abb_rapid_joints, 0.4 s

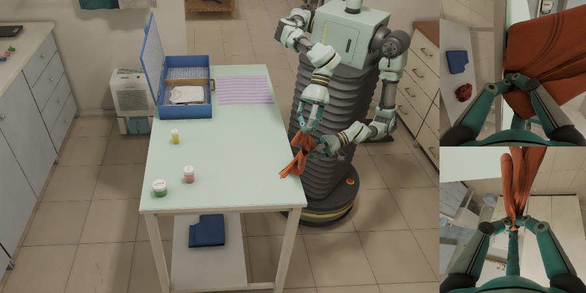R joints 104 -15 -94 51 -127 82 133, 666 186 1107, 57 17 -81, -12 99 13, 1, tips 0 -5 148, 8 7 148, -8 6 149. L joints 2 13 -3 116 -151 55 -12, 543 145 870, 81 -50 -29, 48 29 83, 15, tips 0 -7 143, -15 -7 139, -12 19 144. Torso joints 379. Base. Camera 1562 594 1855, -56 -50 -66, -66 75 -1
T_ROB_R: MoveAbsJ [103.7,-14.6,-94.0,51.1,-127.5,81.7,132.5], vmax, fine, tool0;
T_ROB_R: g_MoveTo 0.5;
T_ROB_R: Set_thumb [0.0,-5.1,147.5];
T_ROB_R: Set_index [7.5,6.9,147.5];
T_ROB_R: Set_middle [-7.6,5.9,148.8];
T_ROB_L: MoveAbsJ [1.7,13.3,-3.4,115.7,-150.7,55.2,-12.2], vmax, fine, tool0;
T_ROB_L: g_MoveTo 15.1;
T_ROB_L: Set_thumb [0.0,-7.3,142.9];
T_ROB_L: Set_index [-14.9,-6.9,138.9];
T_ROB_L: Set_middle [-12.5,19.4,144.2];
Set_torso [379.4];
Set_base [0.0,0.0,0.0];

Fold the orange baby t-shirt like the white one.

T_ROB_R: MoveAbsJ [104.4,-13.9,-94.1,53.5,-128.3,81.9,134.5], vmax, fine, tool0;
T_ROB_R: g_MoveTo 48.8;
T_ROB_R: Set_thumb [0.0,27.1,123.2];
T_ROB_R: Set_index [-29.5,-16.4,110.2];
T_ROB_R: Set_middle [31.1,-17.8,108.8];
T_ROB_L: MoveAbsJ [-1.3,14.2,-2.8,118.4,-148.3,54.5,-12.9], vmax, fine, tool0;
T_ROB_L: g_MoveTo 53.8;
T_ROB_L: Set_thumb [0.0,-28.1,124.7];
T_ROB_L: Set_index [-31.7,17.6,112.6];
T_ROB_L: Set_middle [35.4,20.3,106.8];
